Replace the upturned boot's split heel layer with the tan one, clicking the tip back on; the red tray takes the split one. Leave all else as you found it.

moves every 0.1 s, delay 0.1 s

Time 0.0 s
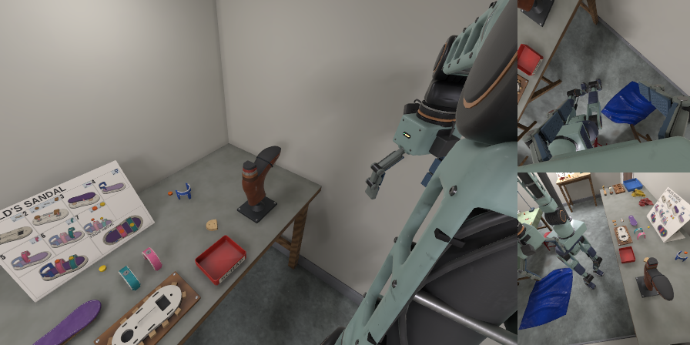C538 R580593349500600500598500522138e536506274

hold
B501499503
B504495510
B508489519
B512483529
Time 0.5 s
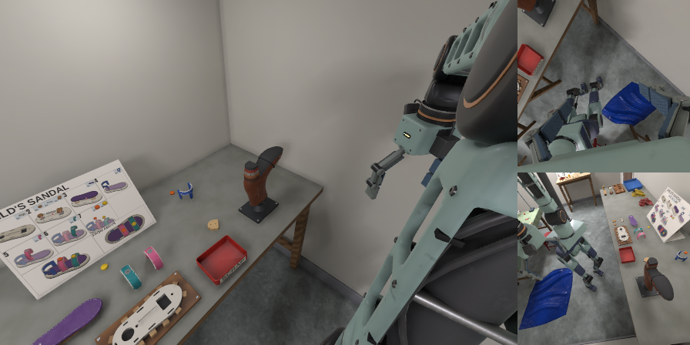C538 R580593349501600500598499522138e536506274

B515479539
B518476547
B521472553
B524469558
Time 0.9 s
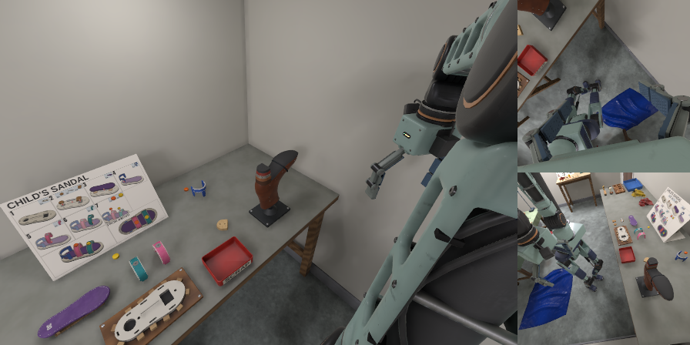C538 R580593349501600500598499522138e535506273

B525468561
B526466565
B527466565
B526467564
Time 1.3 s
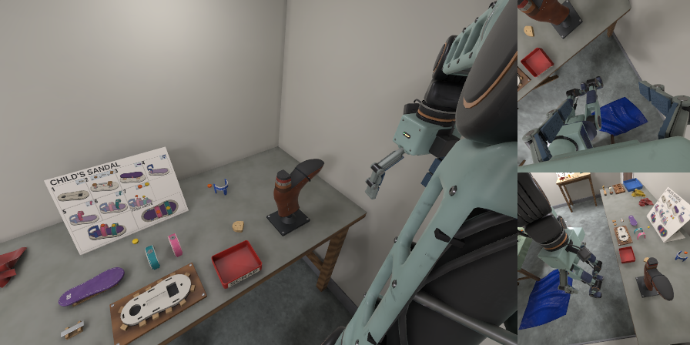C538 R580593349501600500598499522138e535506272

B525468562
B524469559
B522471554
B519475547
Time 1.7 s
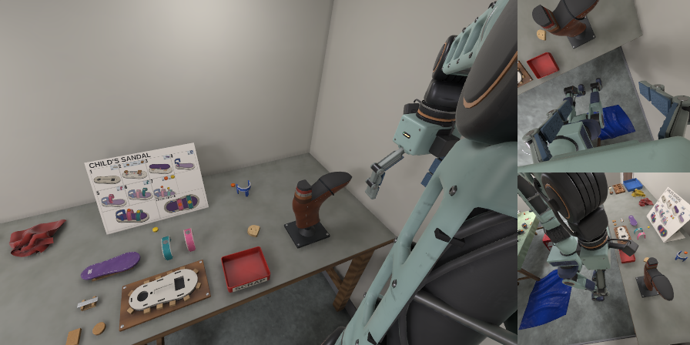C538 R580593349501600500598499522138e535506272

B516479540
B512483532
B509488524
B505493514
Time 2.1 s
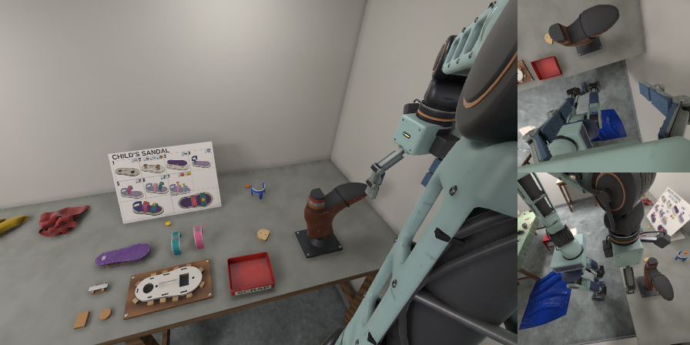C538 R580593349501600500598500522138e535506273

hold
hold
R490505510500500500460 B500500500
R480512522500500500460
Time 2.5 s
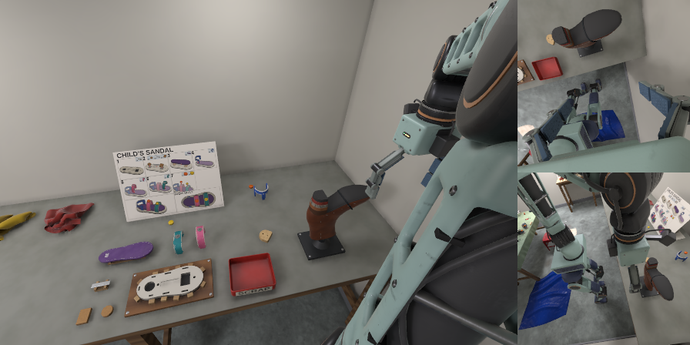C538 R578594351500600500598500522138e536506275

R473517530500500500460
R469519533500500500460
R467520535500500500460
R467520537501500500461
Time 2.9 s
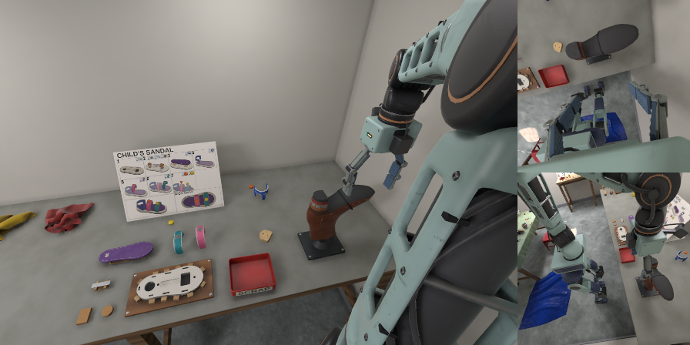C538 R567601363500600499598500522099e539508281

R467520536
R467521535
R471526531
R476532527
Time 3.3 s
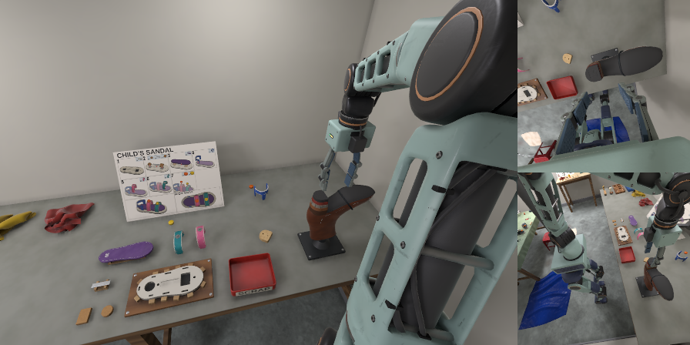C538 R553610378501600500598499522068e542512293

R486532516
R495529506
R500522501
R500515500
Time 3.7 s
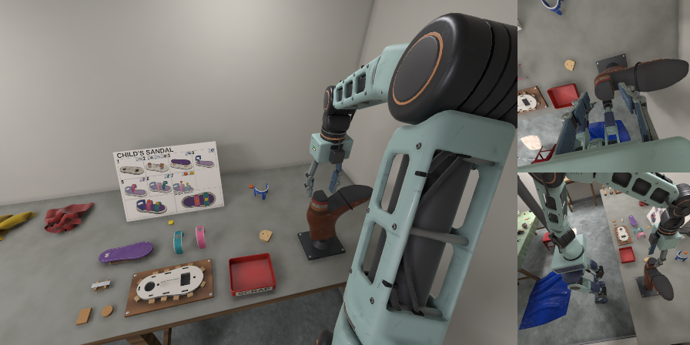C538 R547624384500600500598500522068e544517303

R500507500
hold
hold
R500498498
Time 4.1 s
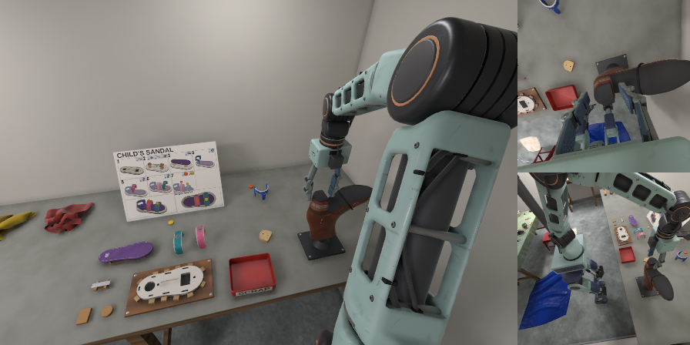C538 R547626384500600500598500522068e545518305

R499496497
R500497497
hold
R500500500
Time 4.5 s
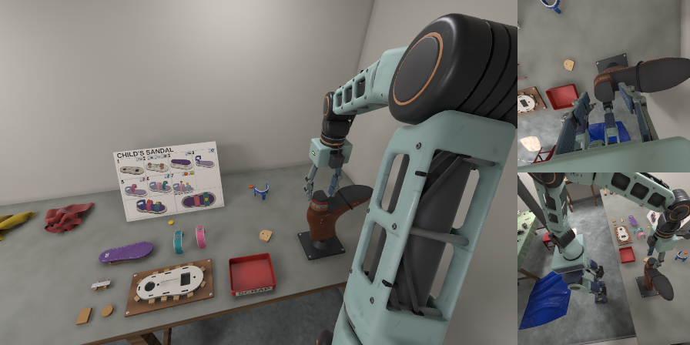C538 R547625383500600501598500522068e544517303

hold
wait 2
R500500500499500501460
R500500500499500501460
R500501500500500500460
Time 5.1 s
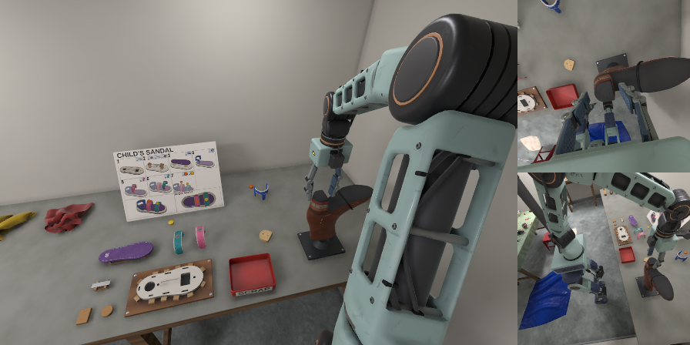C538 R547625383500600500598500522065e545517304

R500500500500500500460
R500500500500500500460
R500500500500500500490
R500500500500500500490
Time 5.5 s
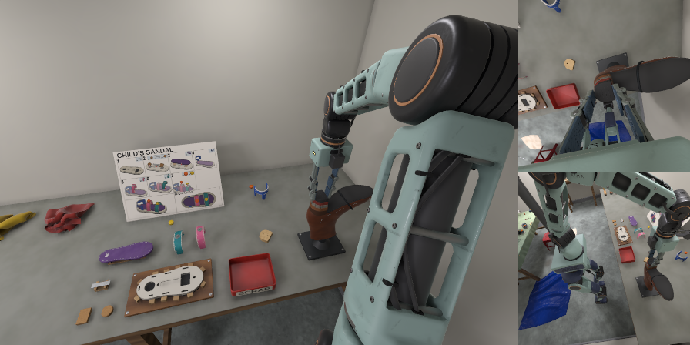C538 R547626383500600500598500522040e545517304

R500500500500500500490
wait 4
R500497500
R500495500
R500491500
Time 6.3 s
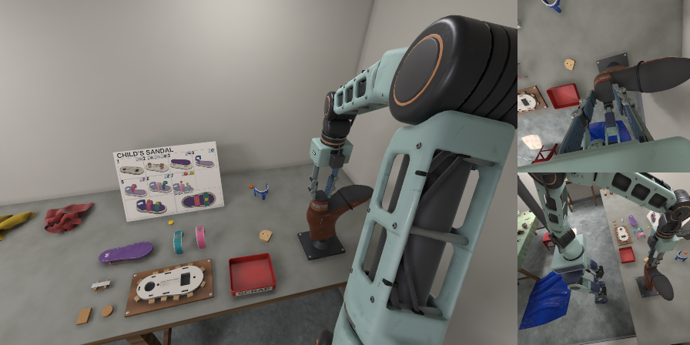C538 R547625383499600500598501522040e545517303

R500488500
R500490499
R500492500
R500490500
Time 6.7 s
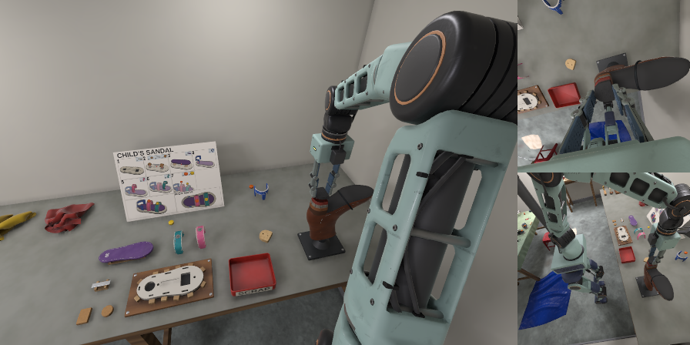C538 R547622383500600500598500522040e544517302

R499489500
R496487505
R490486514
R482496524e502511519
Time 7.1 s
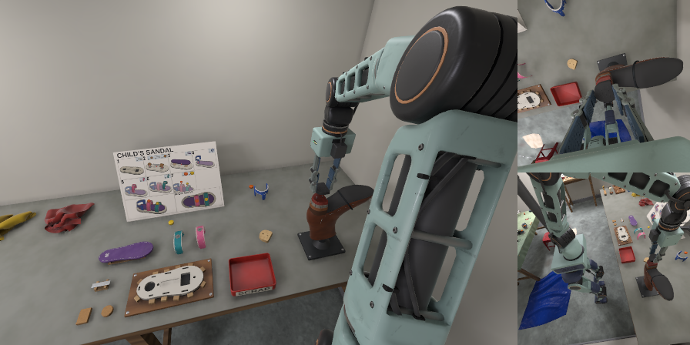C538 R546616384500600500598500522040e543516302

R476510533
R475523536
R476531533
R479537528
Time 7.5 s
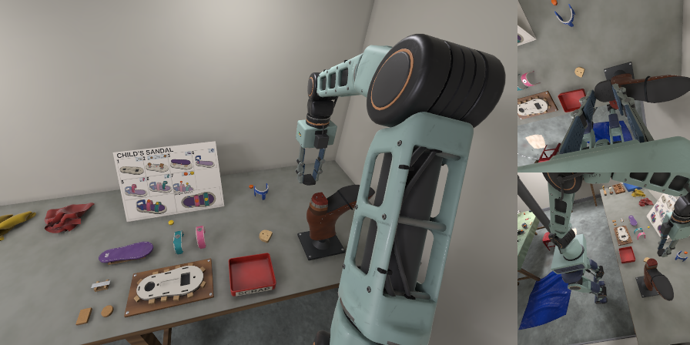C538 R537620397500600499598501522040e543523314

R482541524
R485544521
R488547518
R490549514
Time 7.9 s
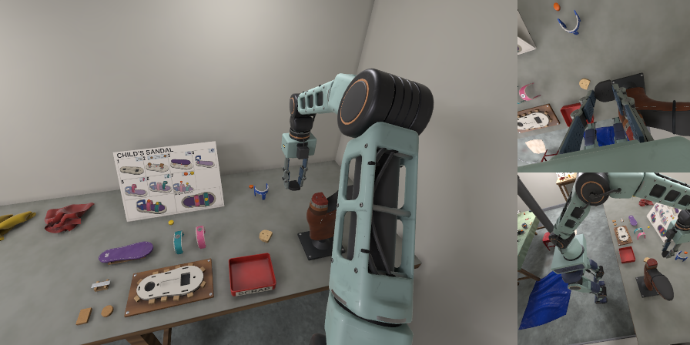C538 R528637408500600499598501522040e541535327

R492550511
R495551508
R497551505
R498552503e501528516
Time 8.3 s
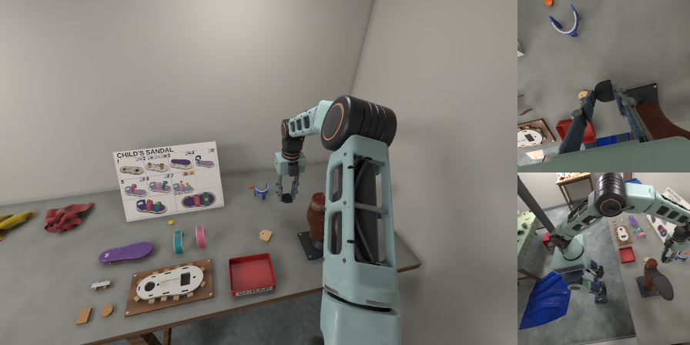C538 R525659413500600499598501522040e539547337

R498551503e502529514
R499545502
R500539500
R500528500
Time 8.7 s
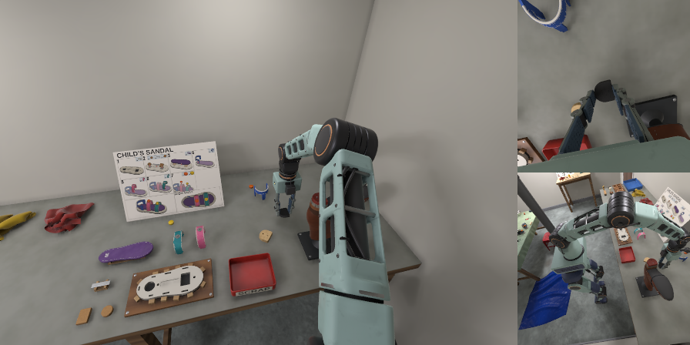C538 R524684414499600499598501522040e538563345

R500516500
R500508500
R500507500
R500505500
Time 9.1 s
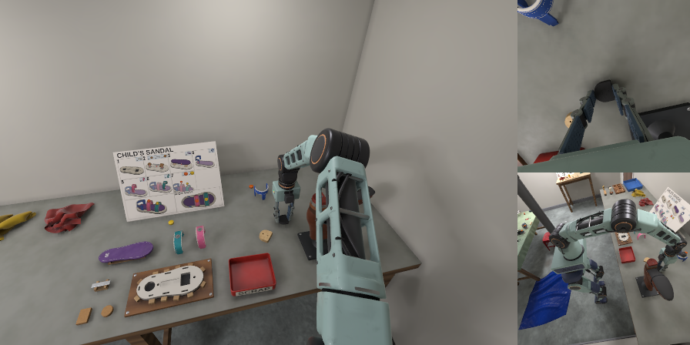C538 R524690414500600500598501522040e538566346

hold
hold
R500501500500500500528
hold
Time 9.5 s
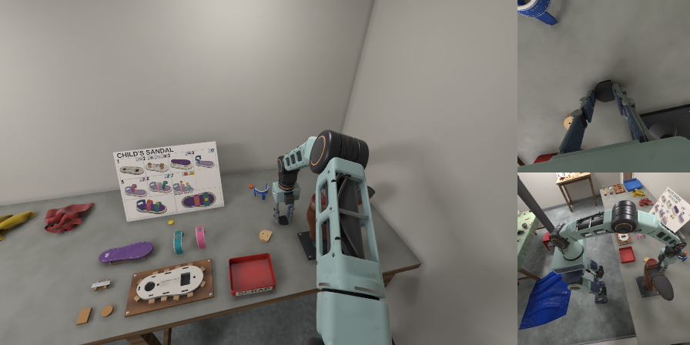C538 R524691414499600500598501522040e538567346

hold
hold
hold
hold
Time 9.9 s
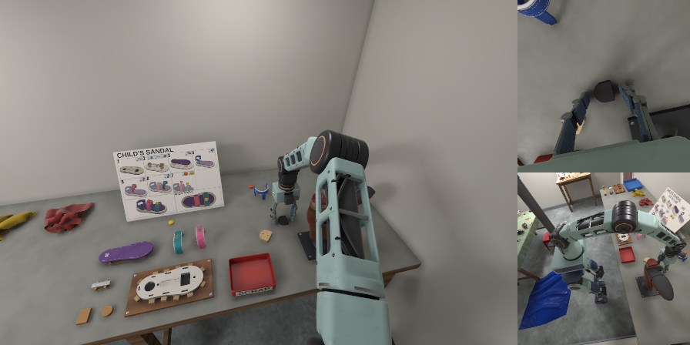C538 R524692414499600500598501522068e538567346

R500496500
R500490500
R501481499
R501472499
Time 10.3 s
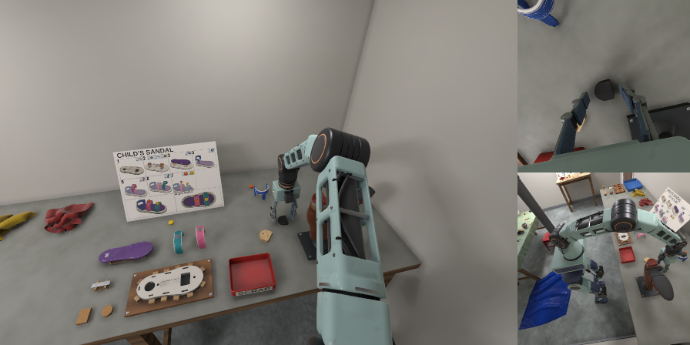C538 R524689414499600500598501522068e538565346

R502462498
R503454495
R505451493
R506449492
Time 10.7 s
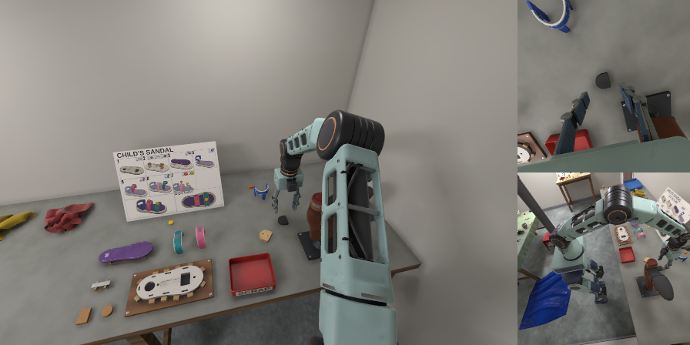C538 R525671412499600500598500522068e539554341

R508450489
R509451487e507471478
R511451485e508472476
R512453484e506473475
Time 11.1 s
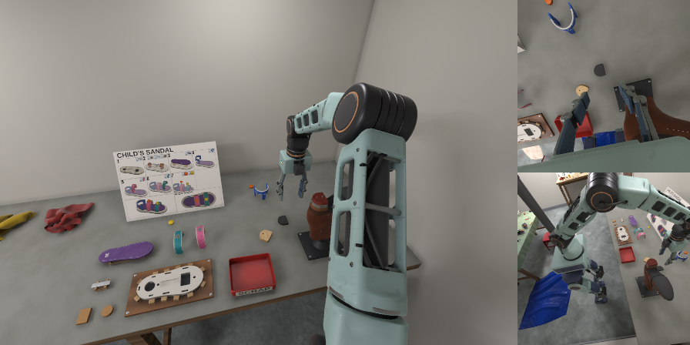C538 R529649408499600501598500522068e541540331

R514454481
R516455478
R518458476
R519462474
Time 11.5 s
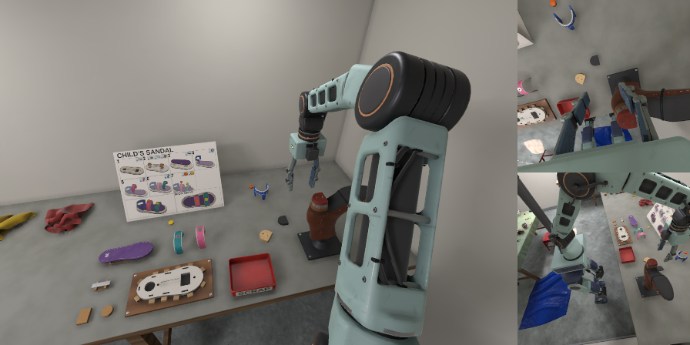C538 R535628399499600501598500522068e543527318

R521468472
R520478472
R517494477
R512512484
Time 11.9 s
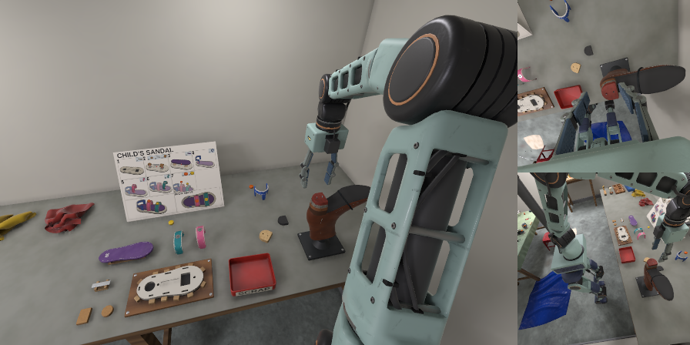C538 R544616387499600501598501522068e544518305

R508521491
R503520497
R501518499
R500517500
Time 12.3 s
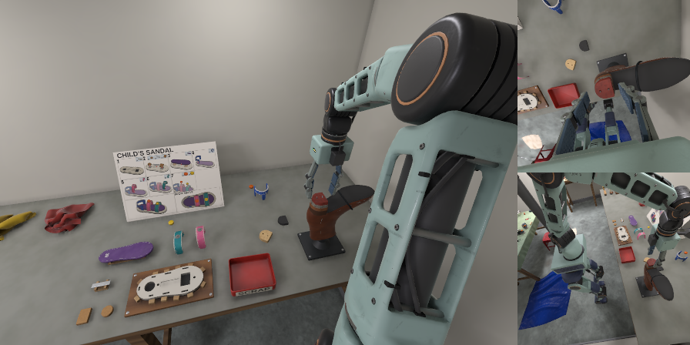C538 R547625383499600500598501522068e545518304

R500513500
hold
hold
hold
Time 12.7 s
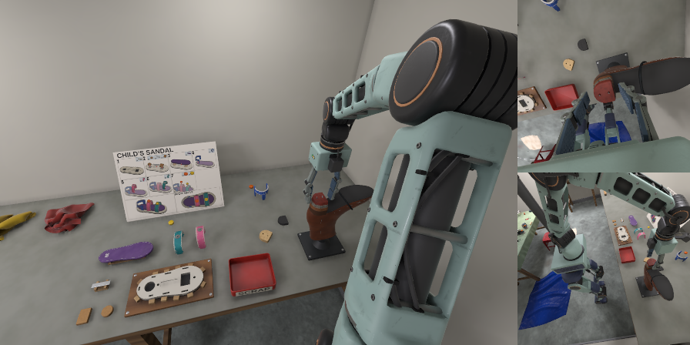C538 R547629383499600500598501522068e546518305

hold
R500500500500500500460
R500500500500500500460
R500500500500500500460
R500500500500500500460
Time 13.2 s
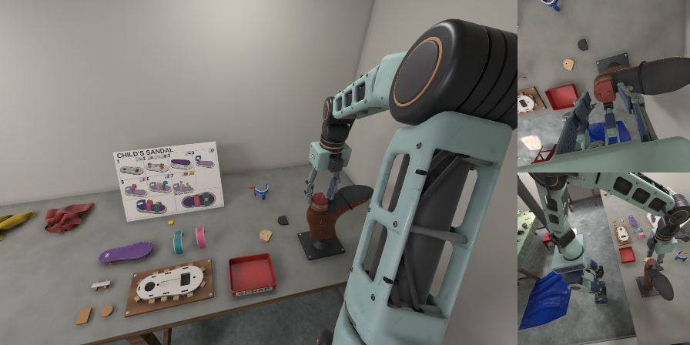C538 R547629383499600500598501522058e546518305

R500500500500500500460
R500500500500500500490
R500500500500500500490
R501498501500500500490
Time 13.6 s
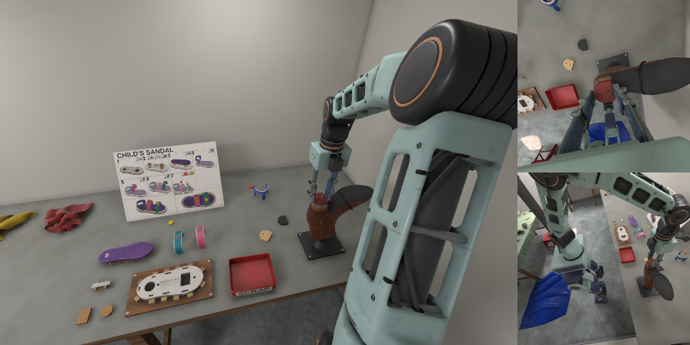C538 R547628383499600499598501522042e546518305

R500494500
R500488500
R500484501
R500480507
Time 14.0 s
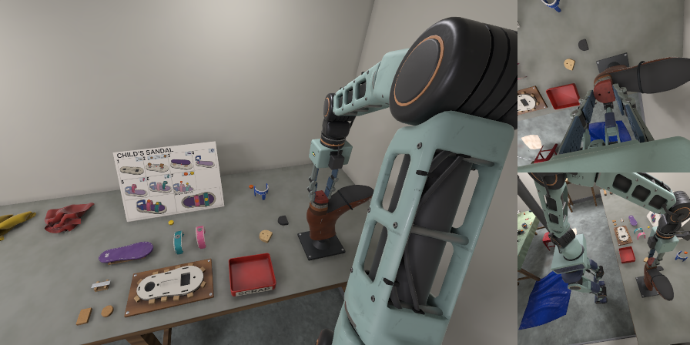C538 R547626383499600500598501522042e545518304

R500479515
R499488529
R499501542e508524533
R500516547e509531539
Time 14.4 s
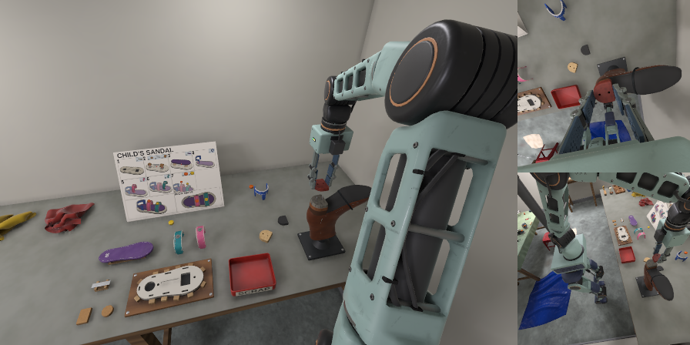C538 R547618391499600499598501522042e545520308

R500526544
R499534539
R499540535
R499544529
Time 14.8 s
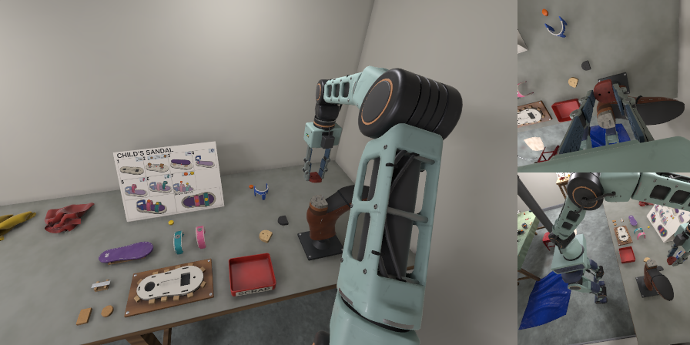C538 R546630411499600498598501522042e548539329

R499547524
R500549519
R500550516
R500551512
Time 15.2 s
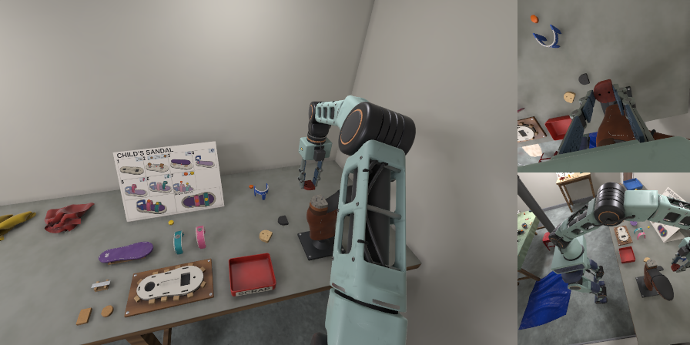C538 R546648420499600498598501522042e547551337

R500552510
R500552507
R500551505
R500546503
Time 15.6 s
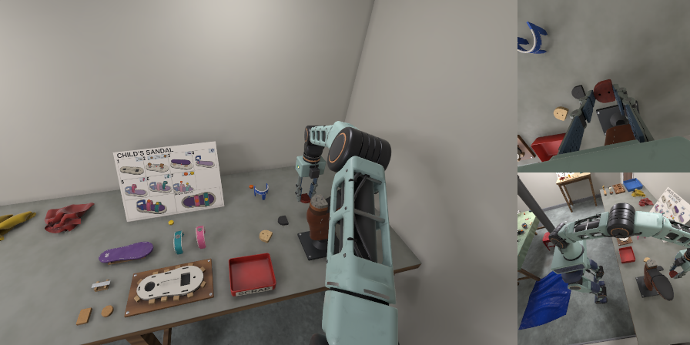C538 R546674425499600499598501522042e546570346

R500541501
R500528501e502518503
R500516500e502510501
R501509500e502506500
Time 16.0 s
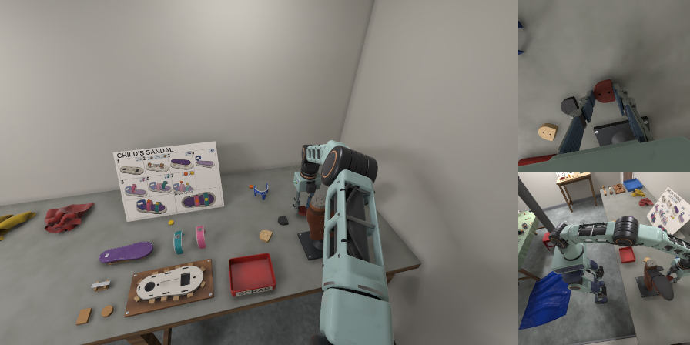C538 R546689425499600499598501522042e546578347

R500507500
R500505500
hold
hold
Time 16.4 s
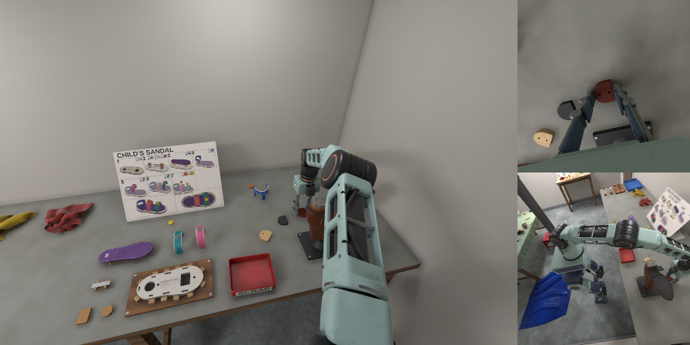C538 R546692425500600500598501522042e547580348

R500501500500500500526
hold
hold
hold
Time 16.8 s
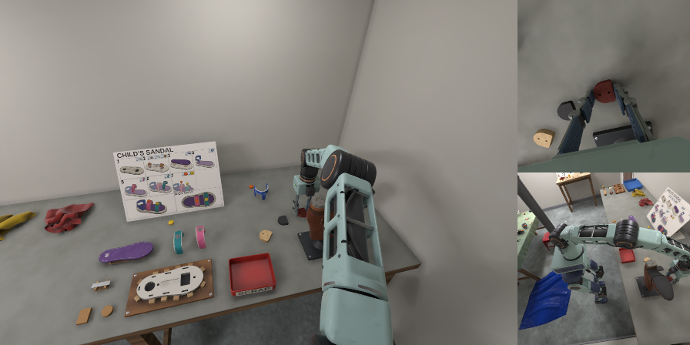C538 R546692425500600500598500522050e547580348

hold
hold
R500496500
R500491500
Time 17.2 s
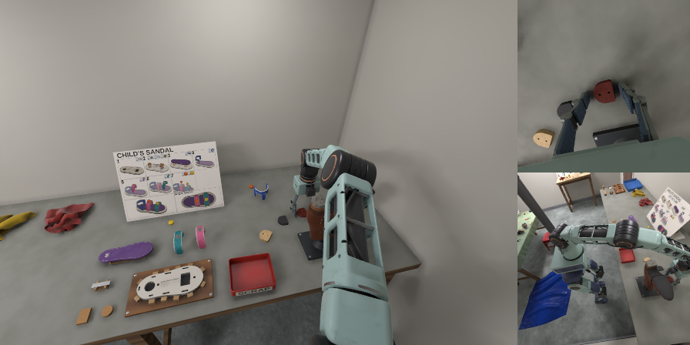C538 R546692425500600500598500522068e547580348

R500481500
R500470499
R500459498
R500451496
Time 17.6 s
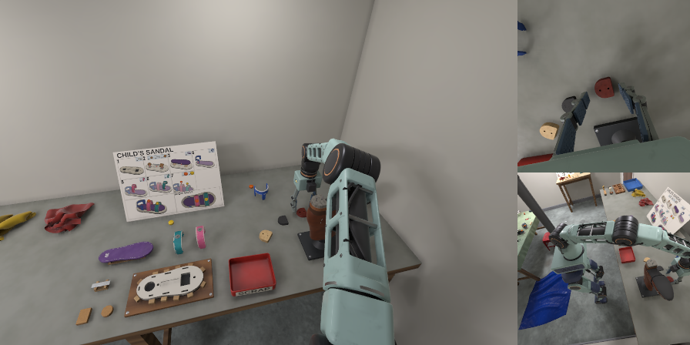C538 R546684425500600500598500522068e547574347

R500446494500500500500
R500444491
R500447486
R500448482
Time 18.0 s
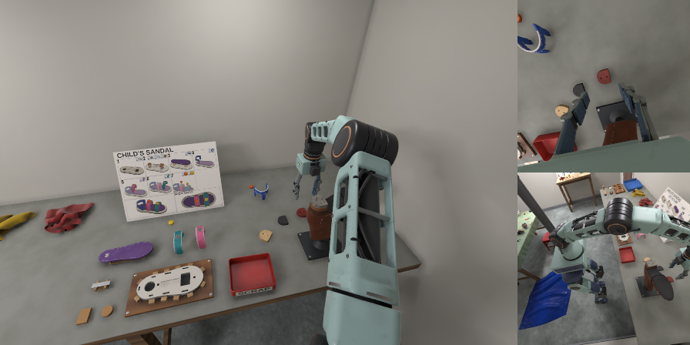C538 R546658422500600501598500522068e547553338

R500450478
R500451474e504463472
R501454469
R501459465
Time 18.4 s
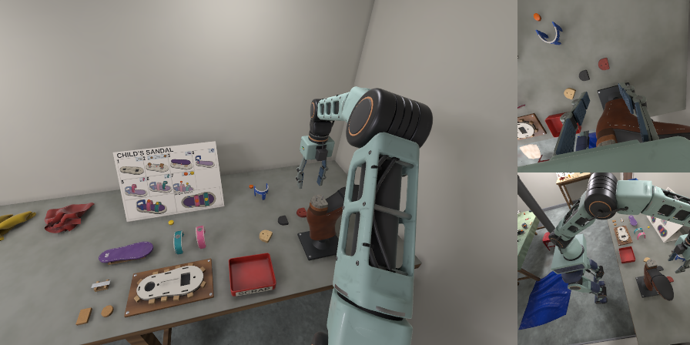C538 R546638413500600501598500522068e548540329

R500462460
R501468457
R501478458
R500491463
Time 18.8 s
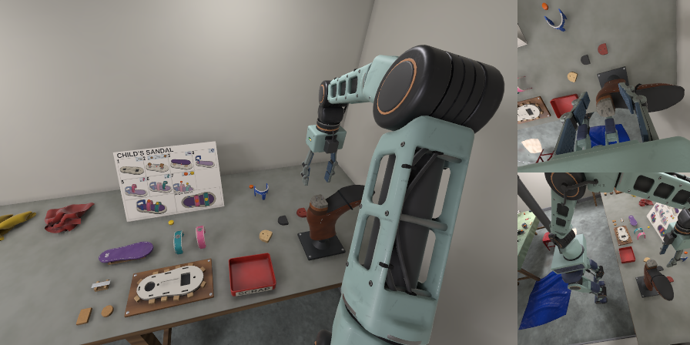C538 R547620394500600501598500522068e546520308

R500503473
R501513485
R501519494
R500520499
